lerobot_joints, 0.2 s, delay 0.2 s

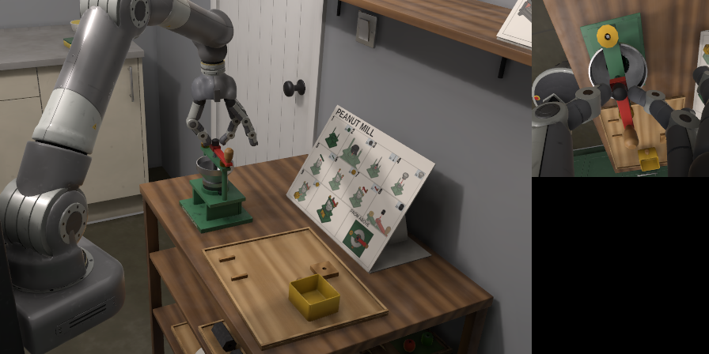R joints -21 34 -1 79 -23 77 34, 655 217 228, 3 -2 -100, 82 -58 3, 19, tips 0 -23 175, 30 95 176, 0 19 178, -30 94 176. Torso joints 759. Camera -350 -863 855, 67 60 -45, 68 -73 4
{"j1.pos": -21.3, "j2.pos": 34.1, "j3.pos": -0.9, "j4.pos": 79.1, "j5.pos": -22.9, "j6.pos": 77.3, "j7.pos": 34.4, "grip.pos": 13, "thumb_x.pos": 0.0, "thumb_y.pos": -23.3, "thumb_z.pos": 175.5, "index_x.pos": 30.3, "index_y.pos": 94.5, "index_z.pos": 176.2, "middle_x.pos": 0.0, "middle_y.pos": 19.4, "middle_z.pos": 177.8, "ring_x.pos": -30.3, "ring_y.pos": 94.3, "ring_z.pos": 176.2, "t1.pos": 759.0}

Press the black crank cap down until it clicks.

{"j1.pos": -21.1, "j2.pos": 34.0, "j3.pos": -0.8, "j4.pos": 78.5, "j5.pos": -22.9, "j6.pos": 78.3, "j7.pos": 33.8, "grip.pos": 15, "thumb_x.pos": 0.0, "thumb_y.pos": -23.8, "thumb_z.pos": 176.3, "index_x.pos": 30.3, "index_y.pos": 116.8, "index_z.pos": 163.2, "middle_x.pos": 0.0, "middle_y.pos": 22.8, "middle_z.pos": 177.7, "ring_x.pos": -30.3, "ring_y.pos": 112.5, "ring_z.pos": 166.2, "t1.pos": 759.1}
